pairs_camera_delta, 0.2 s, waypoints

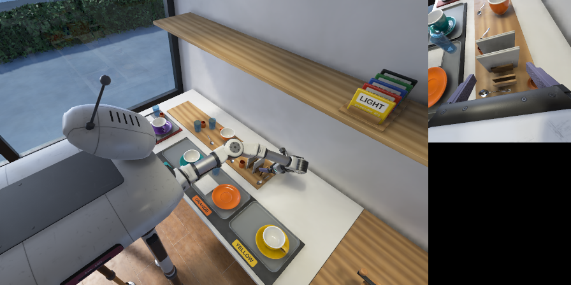R 313 127 1272, -51 4 86, 75 -47 47, 110. Base. Camera 1123, 1 -69 -72

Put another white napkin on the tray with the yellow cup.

position x=+0 y=+2 z=+4 rotation rx=+0.6 ry=+0.0 rz=+0.7 | base forward=+0 left=+0 turn_left=+0.0
